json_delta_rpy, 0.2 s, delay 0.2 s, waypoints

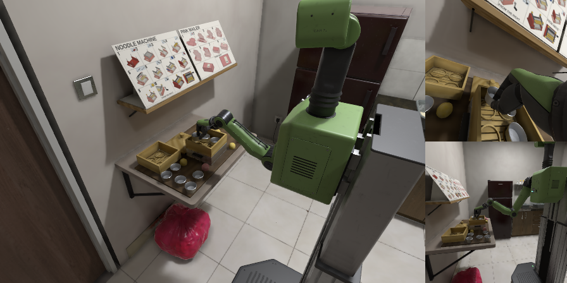R 609 -252 144, 27 4 -96, 90 -37 24, 0, tips 15 41 124, 16 53 125, 7 45 63, -10 43 55. Base. Camera -4 578 828, 44 -69 -57, -84 -54 -1

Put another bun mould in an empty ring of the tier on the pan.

{"arm": {"position": {"x": 0.6, "y": -3.3, "z": -6.2}, "rotation": {"roll": -0.1, "pitch": 0.2, "yaw": 0.0}, "thumb": {"thumb_x": 2.9, "thumb_y": 20.8, "thumb_z": -9.2}, "index": {"index_x": 4.2, "index_y": -20.9, "index_z": -10.0}, "middle": {"middle_x": 0.0, "middle_y": 0.0, "middle_z": -0.1}, "ring": {"ring_x": 0.0, "ring_y": 0.0, "ring_z": -0.1}}}
